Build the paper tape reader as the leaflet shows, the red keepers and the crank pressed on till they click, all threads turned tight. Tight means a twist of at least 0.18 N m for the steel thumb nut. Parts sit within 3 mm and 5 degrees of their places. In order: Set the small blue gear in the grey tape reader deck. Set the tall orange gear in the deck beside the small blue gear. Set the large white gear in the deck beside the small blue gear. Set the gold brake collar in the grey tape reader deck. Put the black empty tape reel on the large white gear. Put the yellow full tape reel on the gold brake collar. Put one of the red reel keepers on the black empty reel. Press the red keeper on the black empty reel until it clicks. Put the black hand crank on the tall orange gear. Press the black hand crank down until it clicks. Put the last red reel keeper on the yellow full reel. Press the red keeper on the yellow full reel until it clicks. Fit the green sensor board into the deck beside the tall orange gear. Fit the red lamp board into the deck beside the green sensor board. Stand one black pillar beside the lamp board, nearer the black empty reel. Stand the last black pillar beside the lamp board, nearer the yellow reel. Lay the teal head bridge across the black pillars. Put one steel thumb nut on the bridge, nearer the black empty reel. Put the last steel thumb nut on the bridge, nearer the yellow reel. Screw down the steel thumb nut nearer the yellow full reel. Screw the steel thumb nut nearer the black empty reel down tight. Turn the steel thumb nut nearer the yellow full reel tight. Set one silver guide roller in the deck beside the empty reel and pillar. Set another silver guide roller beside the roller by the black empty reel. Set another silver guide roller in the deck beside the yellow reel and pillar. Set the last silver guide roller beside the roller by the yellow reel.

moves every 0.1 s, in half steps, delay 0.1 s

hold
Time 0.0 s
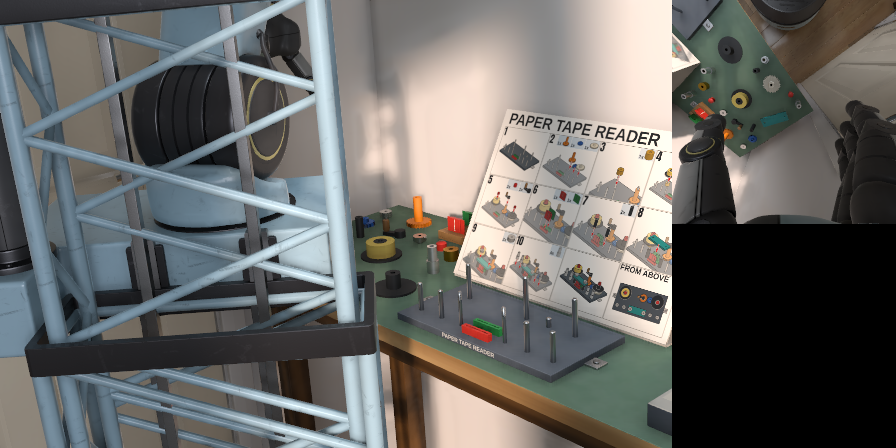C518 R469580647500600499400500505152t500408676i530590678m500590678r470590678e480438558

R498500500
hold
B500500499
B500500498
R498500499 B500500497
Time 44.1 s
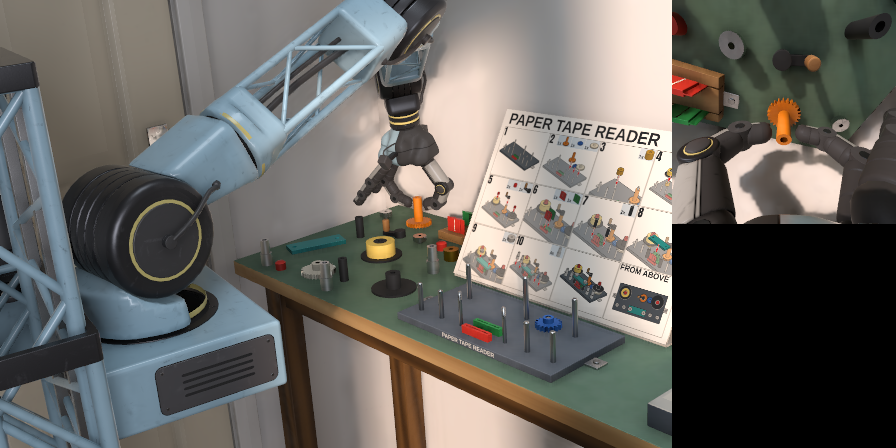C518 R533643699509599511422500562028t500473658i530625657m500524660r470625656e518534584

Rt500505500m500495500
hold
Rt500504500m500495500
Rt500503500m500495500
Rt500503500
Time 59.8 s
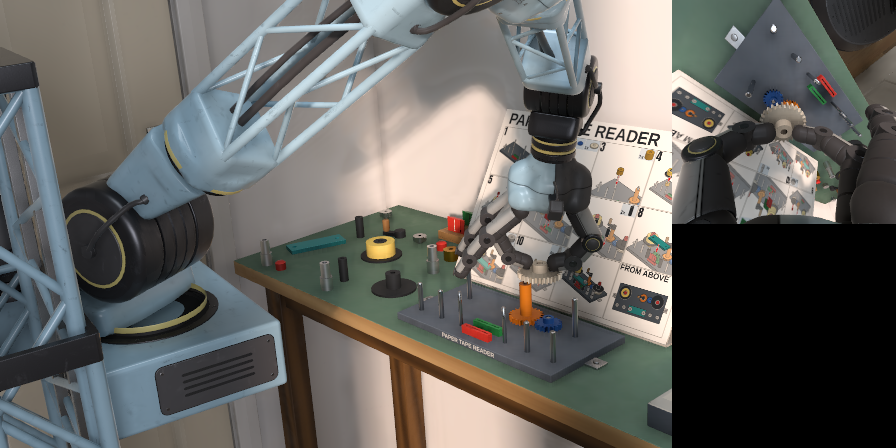C518 R565626559491598516402488517019t500478658i530610668m500520660r470610668e527505456

R532516471e507518486
R514510490e504506499
R504502499e501500504
Re499498504
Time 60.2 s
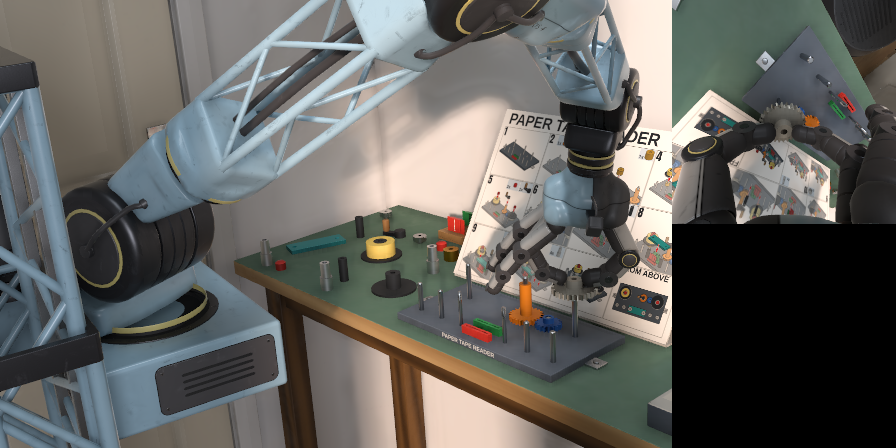C518 R573629552491598516402488517018t500478657i530610668m500520660r470610668e528509452

hold
R498502500
R500504498498502500500
R500508498498504500500
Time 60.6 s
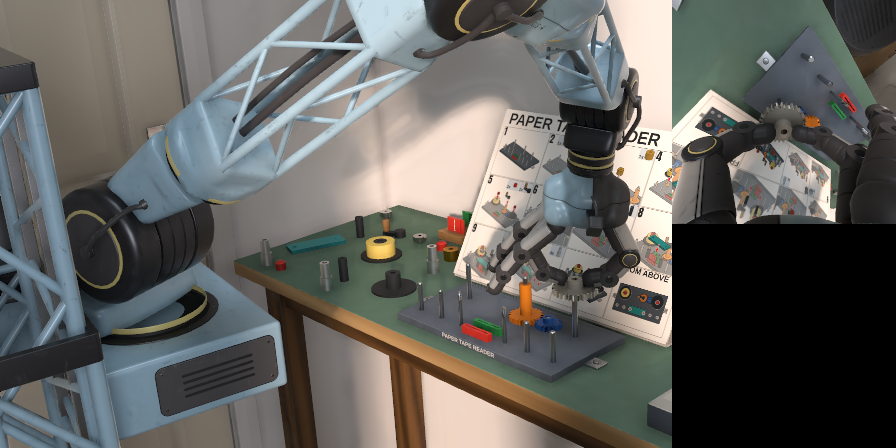C518 R573629552491598516402488517018t500478657i530610668m500520660r470610668e528509452

R500510500
R498510500
R500510500
R500514500
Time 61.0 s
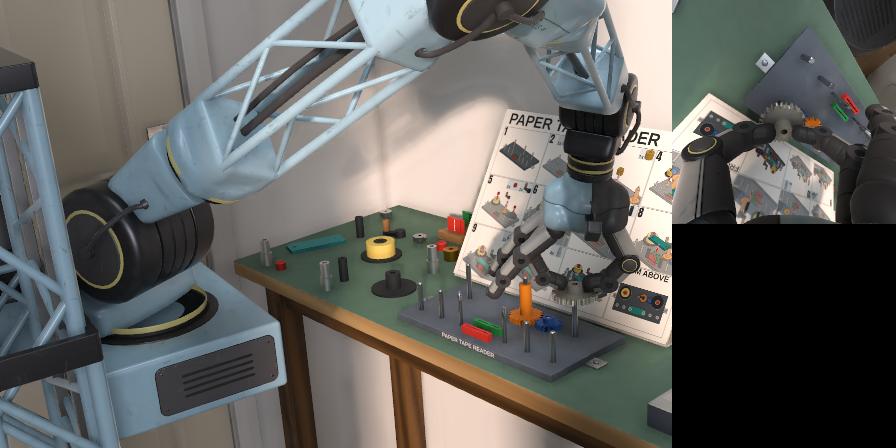C518 R573631552491598515403488519018t500478657i530610668m500520660r470610668e528509453

R500522500
R500536498
R500554500e523530502
R500556500
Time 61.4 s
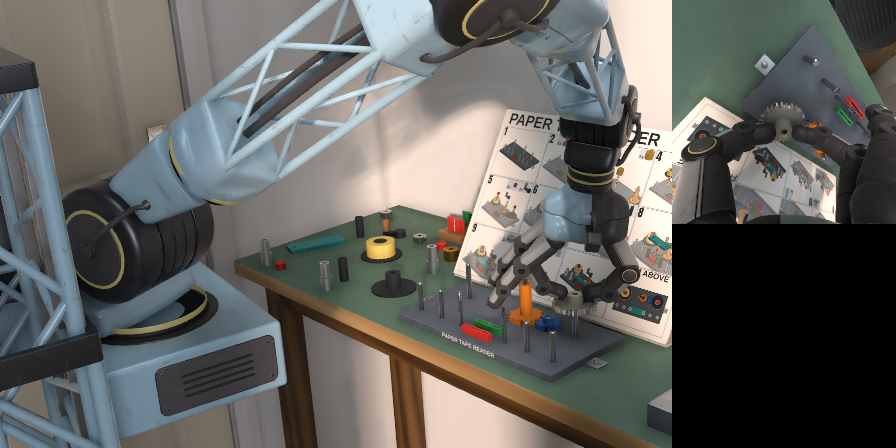C518 R573636551491598515403488519018t500478657i530610668m500520660r470610668e530511454

R498542500
R498522500
R500514500
R502510500
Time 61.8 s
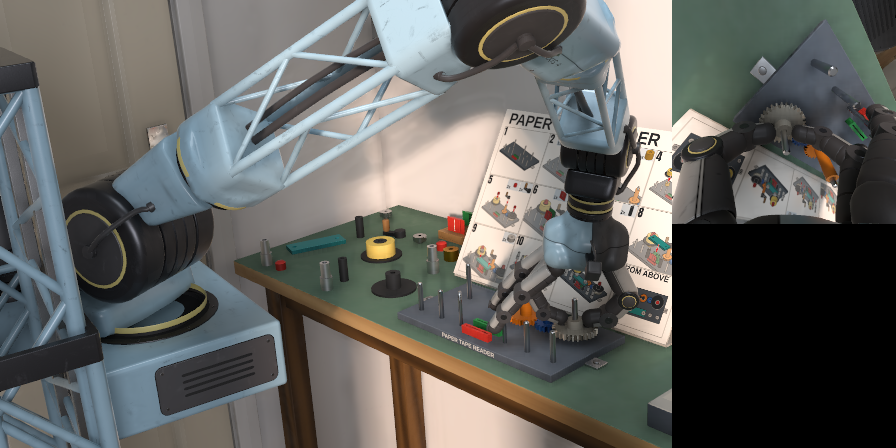C518 R573645552491598515403488519018t500478657i530610667m500520660r470610668e534516454

R500504500500500500500
hold
hold
Rm500498499
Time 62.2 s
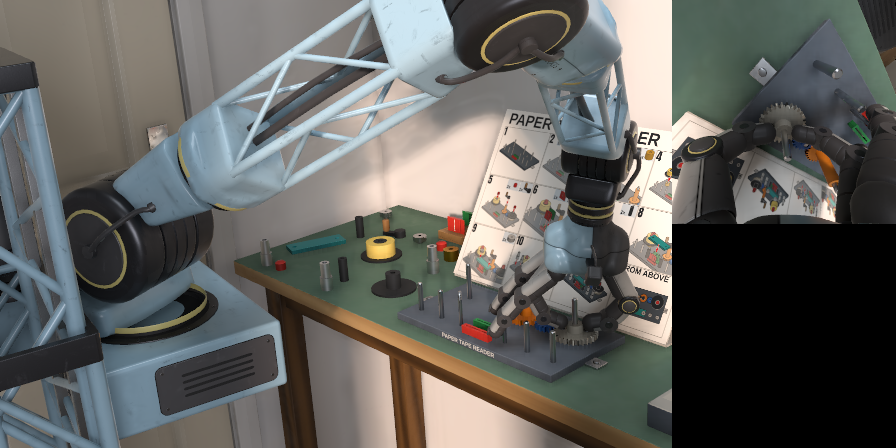C518 R573646551491598515403488519018t500478657i530610667m500520660r470610668e534517455

Rt500501500m500499500
Rt500499500m500501500
hold
Rt500498500m500501500
Rm500501500
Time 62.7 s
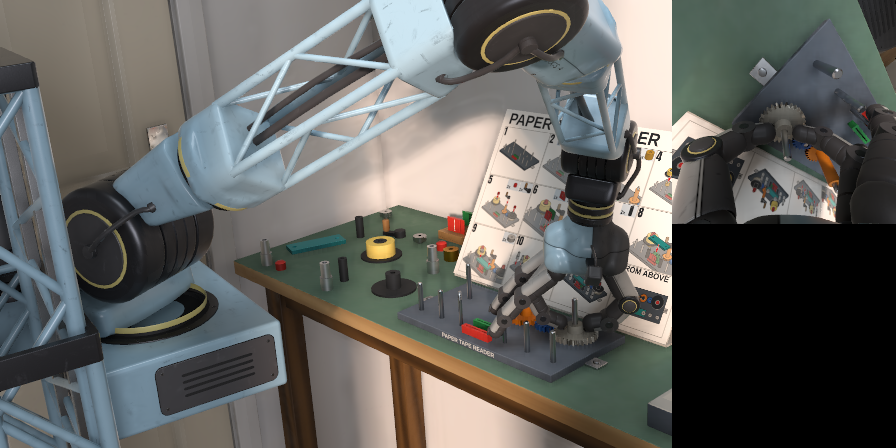C518 R573646551491598515403488519020t500477658i530610667m500521661r470610668e534517455

Rt500497500m500503500
Rt500495500i500504497m500506500r500505497
Ri500507495r500509494
Ri500514490r500510493
Ri500514489r500509493
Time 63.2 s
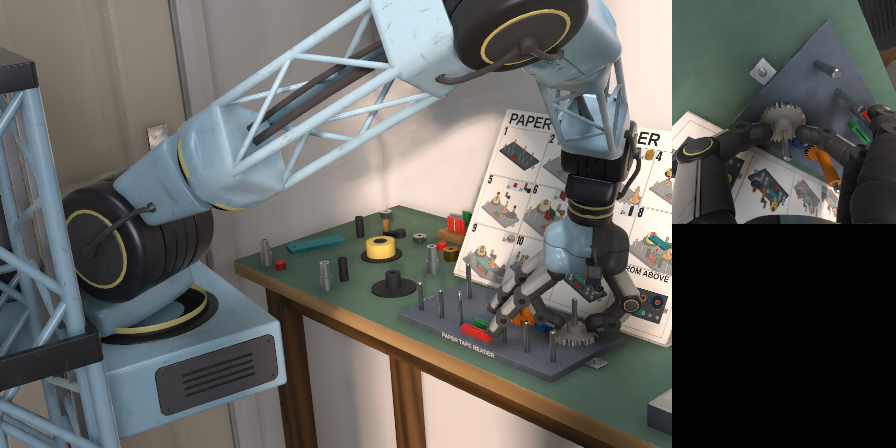C518 R573646551491598515403488519029t500473657i530613665m500525661r470614665e534517455

Ri500508494r500506495
Ri500501499r500504496
hold
Rr500502499
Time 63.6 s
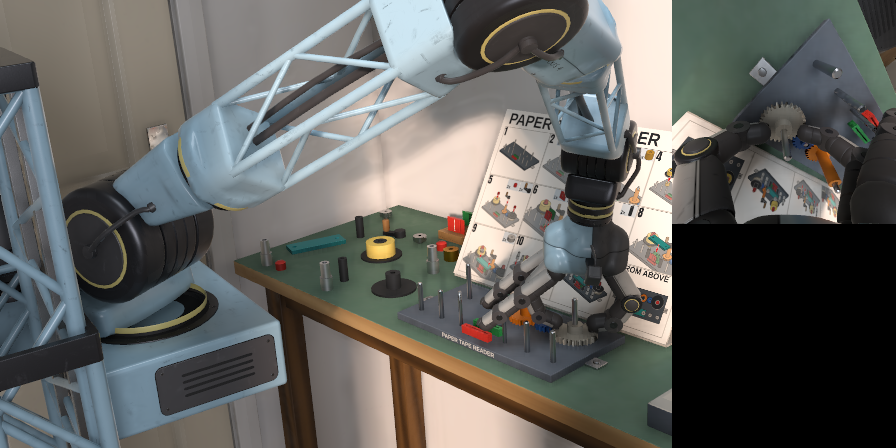C518 R573646551491598515403488519032t500472657i530625657m500527661r470623658e534517455

hold
hold
R497482503
R492462508
